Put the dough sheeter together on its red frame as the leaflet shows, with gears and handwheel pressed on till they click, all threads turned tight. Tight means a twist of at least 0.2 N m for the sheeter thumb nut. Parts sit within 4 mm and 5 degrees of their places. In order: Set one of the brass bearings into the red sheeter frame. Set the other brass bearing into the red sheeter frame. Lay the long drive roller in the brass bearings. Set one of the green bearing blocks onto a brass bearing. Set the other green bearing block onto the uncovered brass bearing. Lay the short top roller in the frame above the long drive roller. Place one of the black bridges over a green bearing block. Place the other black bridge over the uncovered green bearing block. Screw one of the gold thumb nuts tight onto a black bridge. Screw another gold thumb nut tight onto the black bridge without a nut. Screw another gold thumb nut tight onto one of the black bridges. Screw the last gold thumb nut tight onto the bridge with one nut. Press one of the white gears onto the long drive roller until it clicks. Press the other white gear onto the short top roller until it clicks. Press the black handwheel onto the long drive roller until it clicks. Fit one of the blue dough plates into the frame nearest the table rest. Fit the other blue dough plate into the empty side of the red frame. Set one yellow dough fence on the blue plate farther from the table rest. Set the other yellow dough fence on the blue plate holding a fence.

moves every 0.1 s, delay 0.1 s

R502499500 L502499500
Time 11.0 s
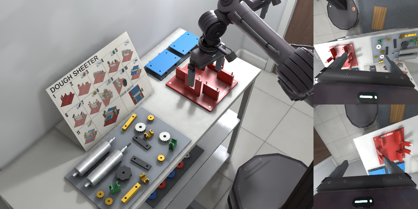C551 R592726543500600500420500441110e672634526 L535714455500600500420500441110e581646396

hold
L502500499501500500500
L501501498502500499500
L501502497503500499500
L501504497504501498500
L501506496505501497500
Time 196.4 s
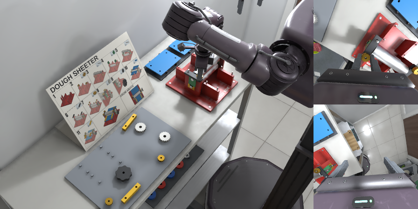C551 R602746596501600500586500552110e670656577 L539764504499600500536500593026e514649450

L500501498500554500500e504496504
L500501498500554500500
L500501498500553500500e500502501
L500501499500554500500
L500501498500554500500e499503501
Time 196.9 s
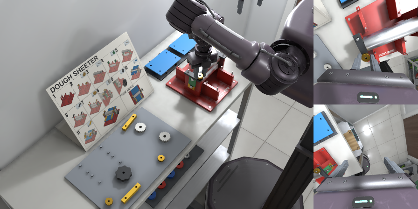C551 R602746596501600500586500551110e670656577 L539764504500600501598500519026e515646451

L500501498500554500500
L500501498500553500500e500503502
L500501498500553500500e499504501
L500501498500553500500e498504500
L500501498500554500500e501502503
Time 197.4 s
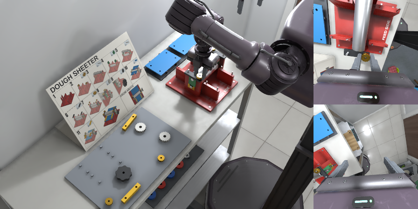C551 R602746596501600500586500551110e670656577 L539764504500600501569500427026e515647450

L500500498500554500500e500503502
L500500498500554500500
L500500498500553500500
L500500498500549500500
L500500498500531500500
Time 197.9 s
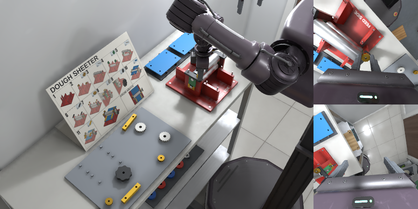C551 R602746596501600500586500552110e670656577 L539764504501600500475500403026e517644452

hold
L500500498500502500500
hold
hold
L500500498500500500510
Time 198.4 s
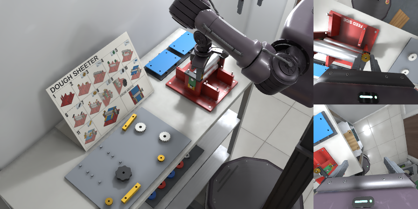C551 R602746596501600500586500552110e670656577 L539764504501600500458500409026e518643452

hold
hold
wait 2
L500500499
L500500499500496500500
L501499499500477500500
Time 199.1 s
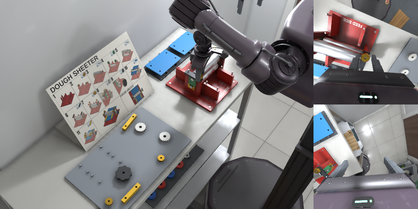C551 R602746596501600500586500552110e670656577 L539764504501600500460500408036e517643452

L501499499500457500500
L500499499500447500500
L499499499500445501500
L500500499500446501500
L501500499500446500500e493513496
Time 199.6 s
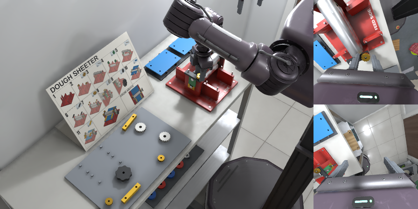C551 R602746596501600500586500552110e670656577 L539764504500600500550500413036e513651449

L500499498500446500500
L500499498500446500500
L500500499501446500500
L500500499500446500500e496512498
L500500499500445500500
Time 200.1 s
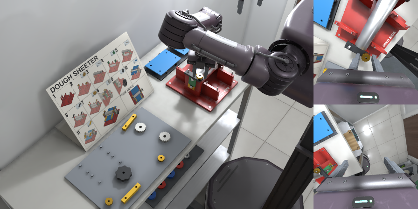C551 R602746596501600500586500551110e670656577 L539764504500600500600500498036e509658446

L501499499500446501500
L501499498500446501500
L500499498500446500500e498511499
L500500498500446500500
L500500499500446500500
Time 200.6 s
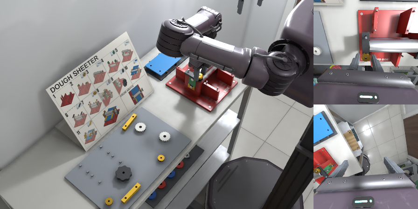C551 R602746596501600500586500552110e670656577 L539764504500600500554500584036e507664444

L500500498500446500500e500504501
L500500498500445500500e501498502
L501499499500445500500
L501499499500446500500e500500501
L500500498500446501500e500498501
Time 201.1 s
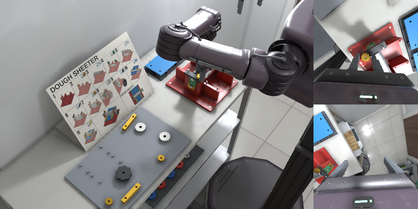C551 R602746596501600500586500552110e670656577 L539764504500600499455501590036e507666444

L500499498500446501500e500502501
L501499498500445500500e501500502
L500499499500445500500
L500500499500446500500e500500501
L500500498500446500500e501497502
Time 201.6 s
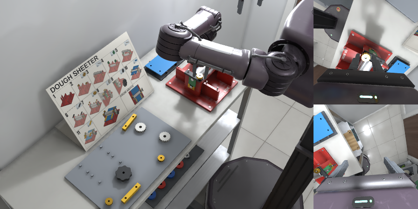C551 R602746596501600500586500552110e670656577 L539764504500600499400500508036e507666444

L500499499500446500500
L501500498501449500500
L500500498501468500500
L500499498500489500500
L500499499e501497503
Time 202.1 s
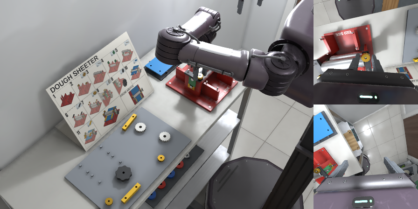C551 R602746596501600500586500552110e670656577 L539764504500600500418500442036e506669443

hold
hold
L500500498500500500464
hold
L500499498
hold
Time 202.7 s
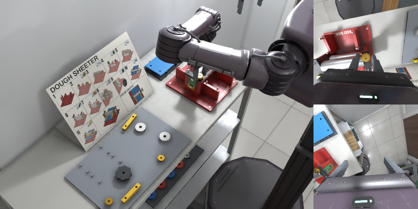C551 R602746596501600500586500551110e670656577 L539764504500600500418500442036e507668443

hold
hold
L500499499500504500500
L500499499500523500500
L500499499500543500500
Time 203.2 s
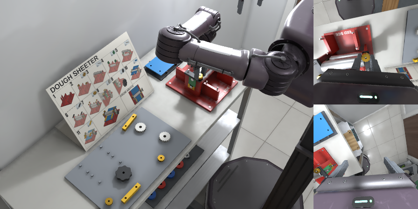C551 R602746596501600500586500552110e670656577 L539764504500600499415500448026e507667444

L500499498500553500500e504488506
L500499498500554500500
L500499498500554500500e504487505
L500499498500555500500
L500499498500555500500
